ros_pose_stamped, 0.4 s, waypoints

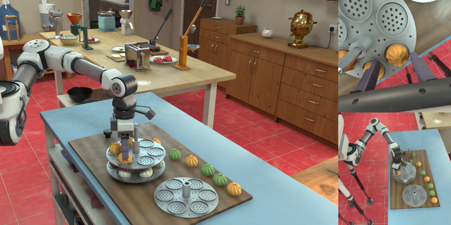R 594 -64 131, -1 -1 -100, -50 -87 1, 60. Base. Camera 68 -922 706, 58 71 -40, 78 -62 4
pose: {position: {x: 0.5938, y: -0.0641, z: 0.1311}, orientation: {x: 0.966, y: -0.258, z: -0.002, w: 0.004}}
gripper: {position: 0.0603}
base: {forward: 0.0000, left: 0.0000, turn_left: 0.000}

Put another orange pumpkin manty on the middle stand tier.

pose: {position: {x: 0.6418, y: 0.0169, z: 0.1795}, orientation: {x: 0.966, y: -0.258, z: -0.003, w: 0.004}}
base: {forward: 0.0000, left: -0.0002, turn_left: -0.001}
